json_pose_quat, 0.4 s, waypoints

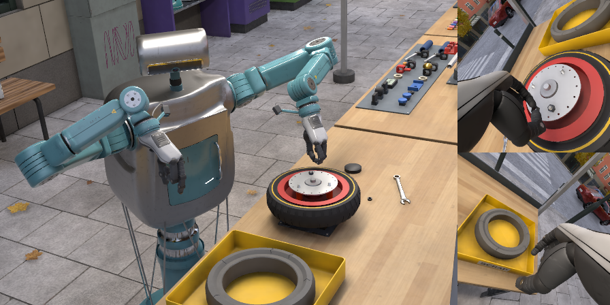R 447 -259 272, 0 0 -100, 100 -1 0, 32, tips 16 15 124, 15 79 126, 6 44 74. L 457 226 152, -1 1 -100, -95 30 1, 2, tips 18 -34 106, 18 -58 108, 6 -44 63. Base. Camera 1645 -962 1020, -72 53 -44, 62 78 -8
{"right": {"position": [0.447, -0.259, 0.272], "rotation": [0.001, 0.710, 0.704, 0.001], "gripper": 0.032, "thumb": [0.016, 0.015, 0.124], "index": [0.015, 0.079, 0.126], "middle": [0.006, 0.044, 0.074]}, "left": {"position": [0.457, 0.226, 0.152], "rotation": [0.000, -0.592, 0.806, 0.005], "gripper": 0.002, "thumb": [0.018, -0.034, 0.106], "index": [0.018, -0.058, 0.108], "middle": [0.006, -0.044, 0.063]}, "base": [0.000, 0.000, 0.000]}

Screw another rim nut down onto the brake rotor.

{"right": {"position": [0.448, -0.259, 0.271], "gripper": 0.031}, "left": {"position": [0.467, 0.191, 0.152], "rotation": [0.001, -0.818, 0.575, 0.000], "gripper": 0.000, "thumb": [0.018, -0.038, 0.105], "index": [0.019, -0.053, 0.106]}}
